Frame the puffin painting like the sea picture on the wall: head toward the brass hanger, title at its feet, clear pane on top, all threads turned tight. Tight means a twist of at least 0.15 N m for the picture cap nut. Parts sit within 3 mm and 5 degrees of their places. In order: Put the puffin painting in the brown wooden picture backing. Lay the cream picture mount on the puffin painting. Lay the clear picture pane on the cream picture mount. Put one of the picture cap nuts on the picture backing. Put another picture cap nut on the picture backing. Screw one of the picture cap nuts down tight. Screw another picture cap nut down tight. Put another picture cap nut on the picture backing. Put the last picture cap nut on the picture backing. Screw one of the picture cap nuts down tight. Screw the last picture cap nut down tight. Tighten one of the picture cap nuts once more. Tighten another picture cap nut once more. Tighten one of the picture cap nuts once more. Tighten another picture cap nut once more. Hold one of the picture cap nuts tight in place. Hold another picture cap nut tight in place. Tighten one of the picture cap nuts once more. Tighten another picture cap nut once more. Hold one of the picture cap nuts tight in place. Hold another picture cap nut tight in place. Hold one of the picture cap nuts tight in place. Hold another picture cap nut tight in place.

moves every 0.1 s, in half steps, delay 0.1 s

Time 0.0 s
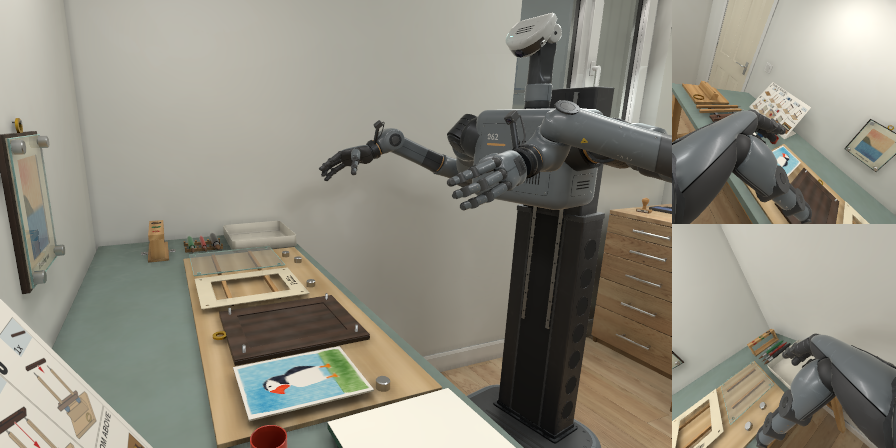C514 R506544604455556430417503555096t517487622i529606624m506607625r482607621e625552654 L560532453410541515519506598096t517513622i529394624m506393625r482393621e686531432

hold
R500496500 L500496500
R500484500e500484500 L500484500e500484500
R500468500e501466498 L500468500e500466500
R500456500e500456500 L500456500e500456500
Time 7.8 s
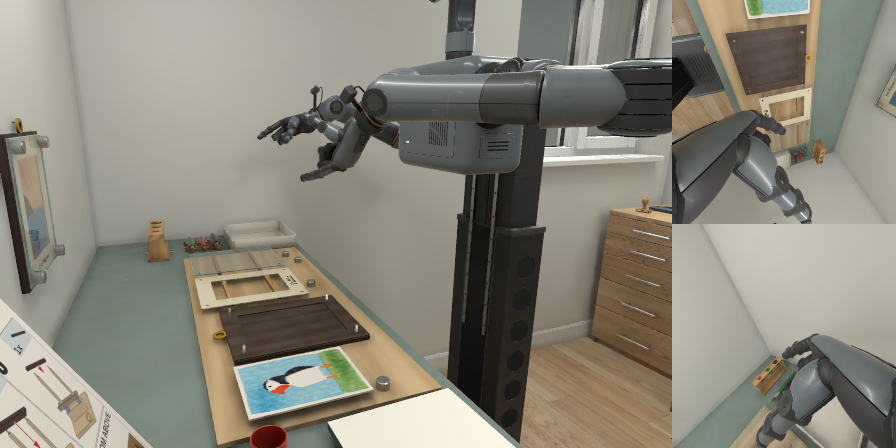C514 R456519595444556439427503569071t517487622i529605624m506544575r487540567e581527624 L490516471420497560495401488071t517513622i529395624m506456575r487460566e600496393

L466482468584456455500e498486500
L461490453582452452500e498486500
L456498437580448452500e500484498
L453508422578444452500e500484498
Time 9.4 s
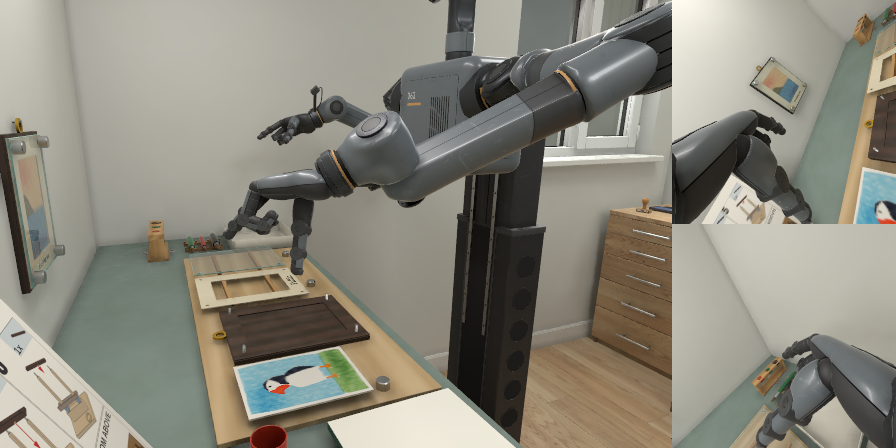C514 R456519595444556439427503569071t517487622i529605624m506544575r487540567e581527624 L479548396462592488591534475071t517513622i529395624m506456575r487460566e602482394

L549552443536450477500e508492502
L549548451531454478500e502488502
L546542459529460482500e502490502
L542532468524464485500e508498502
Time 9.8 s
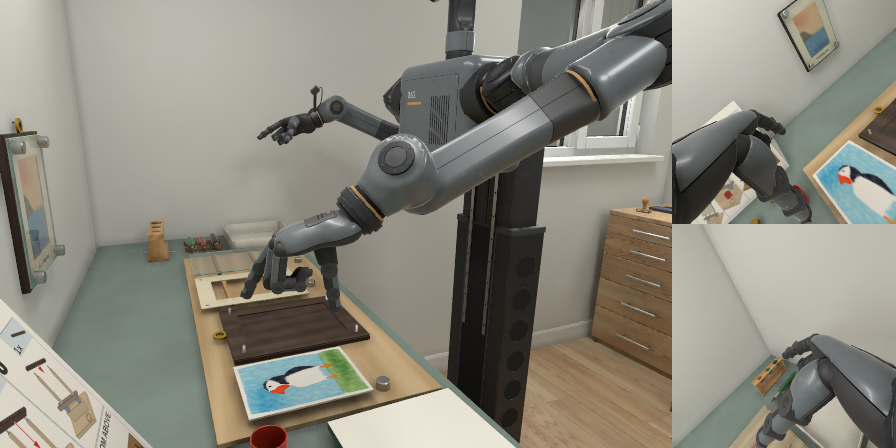C514 R456519595444556439427503569071t517487622i529605624m506544575r487540567e581527624 L489560384480598504597519515071t517513622i529395624m506456575r487460566e603480394

L538528476519470486500e506496501
L531524480517476489500
L521516486512482492500
L514510491508488493500
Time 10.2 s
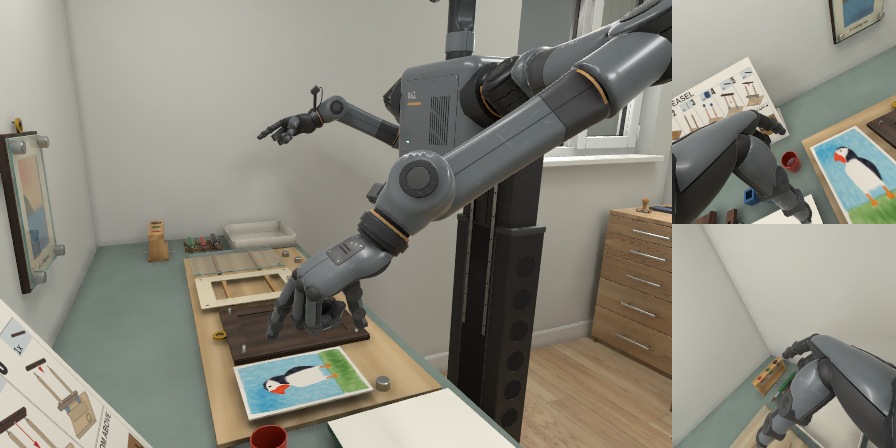C514 R456519595444556439427503569071t517487622i529605624m506544575r487540567e581527624 L499568378489597519590502544071t517513622i529395624m506456575r487460566e604479394

L507504495503494497500
L502500500500498500500
hold
hold
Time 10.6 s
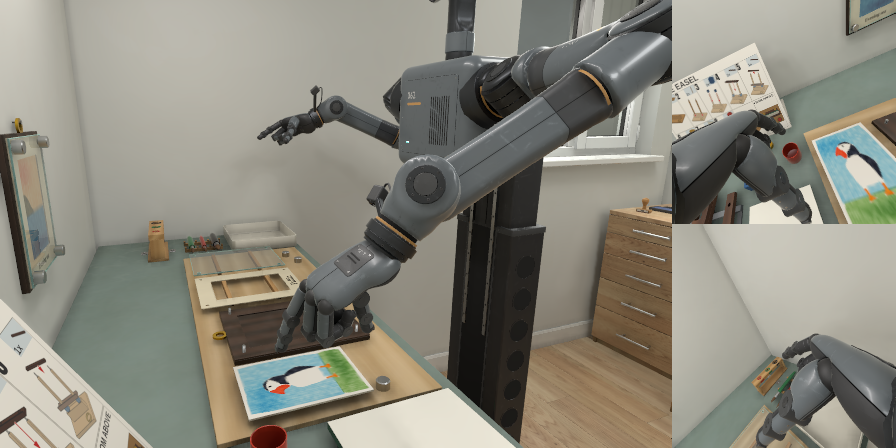C514 R456519595444556439427503569071t517487622i529605624m506544575r487540567e581527624 L501569377490597522587498549071t517513622i529395624m506456575r487460566e605479394

hold
R498500498498500500500
R497500493492500500500 L500500500
R493498484481500502500
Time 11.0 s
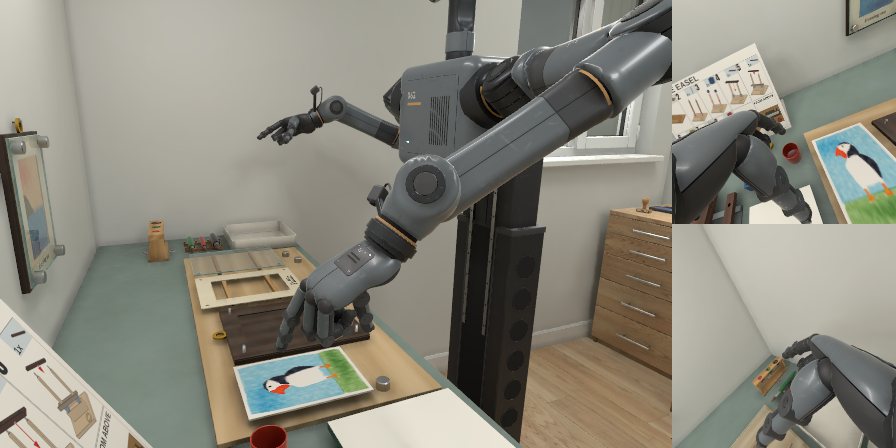C514 R455519595444555438427504569071t517487622i529605624m506544575r487540567e581527624 L501569377490597522587498549071t517513622i529395624m506456575r487460566e605479394

R489498475471500502500e491516496
R485496466459500501500e487518495
R482492459446498503500e484526488
R478488452434498502500e479534483
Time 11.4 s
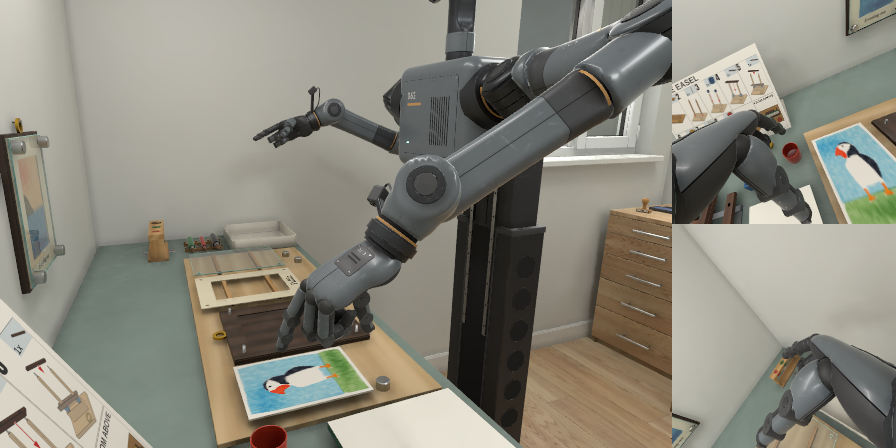C514 R453517588444536426427521565071t517487622i529605624m506544575r487540567e579530623 L501569377490597522587498549071t517513622i529395624m506456575r487460566e605479394

R475486447423498497500e474538480
R471482445413498493500e468542477
R470480442404496489500e463546472
R466480441395494485500e458548466
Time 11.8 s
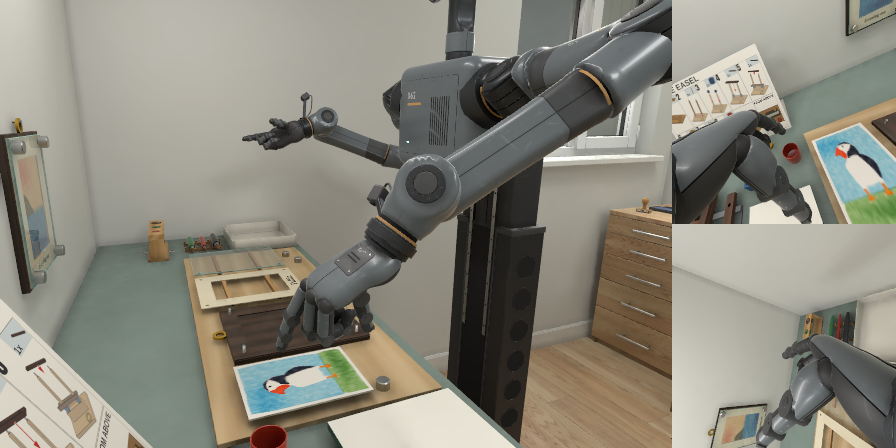C514 R447512576446488417428557539071t517487622i529605624m506544575r487540567e573538619 L501569377490597522587498549071t517513622i529395624m506456575r487460566e605479394

R459482442388492478500e453548461
R456488439382488470500e448546456
R451496432377482461500e445544453
R448508421375478452500e440542448
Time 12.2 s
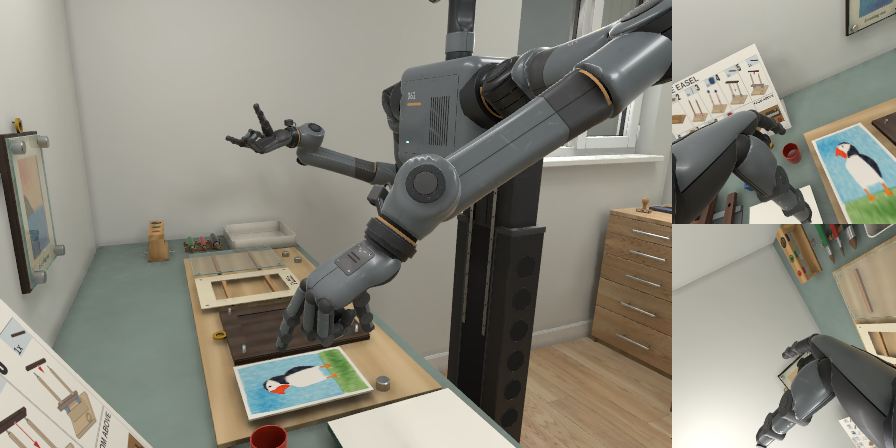C514 R438507564442436449442576470071t517487622i529605624m506544575r487540567e563549611 L501569377490597522587498549071t517513622i529395624m506456575r487460566e605479394

R447520405377472445500e439538442
R450532383377466436500e436532439
R456542355383460427500
R468550325389454418500
